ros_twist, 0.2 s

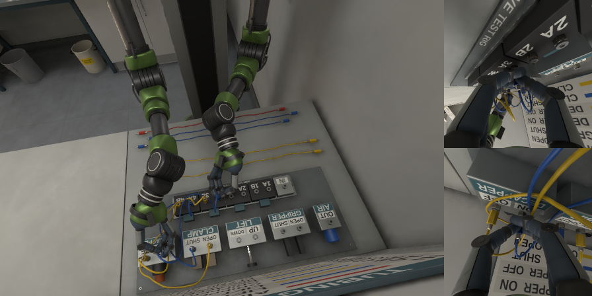R 749 -213 87, 72 1 -69, -27 92 -27, 0, tips 0 -4 142, 12 -4 142, -12 13 146. L 620 -24 73, 61 -35 -71, 70 66 28, 0, tips 0 4 142, 12 5 142, -12 -12 146. Base. Camera 813 -20 707, -48 4 -87, 17 98 -5

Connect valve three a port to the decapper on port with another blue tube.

right_twist: {linear: {x: 0.000, y: -0.002, z: -0.001}, angular: {x: 0.00, y: 0.00, z: 0.00}}
right_gripper: {position: 0.000}
right_thumb: {thumb_x: 0.000, thumb_y: 0.000, thumb_z: 0.000}
right_index: {index_x: 0.000, index_y: 0.000, index_z: 0.000}
right_middle: {middle_x: 0.000, middle_y: 0.000, middle_z: 0.000}
left_twist: {linear: {x: 0.000, y: 0.000, z: 0.000}, angular: {x: 0.00, y: 0.00, z: 0.00}}
left_gripper: {position: 0.000}
left_thumb: {thumb_x: 0.000, thumb_y: 0.000, thumb_z: 0.000}
left_index: {index_x: 0.000, index_y: 0.000, index_z: 0.000}
left_middle: {middle_x: 0.000, middle_y: 0.000, middle_z: 0.000}
cmd_vel: {linear: {x: 0.000, y: 0.000}, angular: {z: 0.00}}
